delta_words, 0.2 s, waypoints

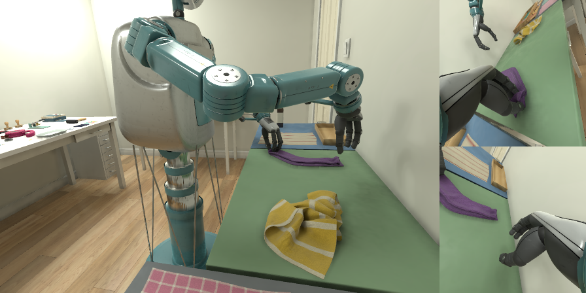R 348 231 658, 0 100 0, 75 0 66, 50, tips 15 14 124, 21 79 125, 4 80 125. L 206 333 966, 9 98 -19, -44 21 87, 18, tips 15 -25 125, 21 -59 126, 4 -58 125. Base. Camera 1132, -2 30 95, 100 6 0

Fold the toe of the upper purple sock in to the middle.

R right 0 open 1t500499501i500500500m500500500 L right 1 down 3 near 2 tipnear 1 close 10t500494500i500506500m500505500
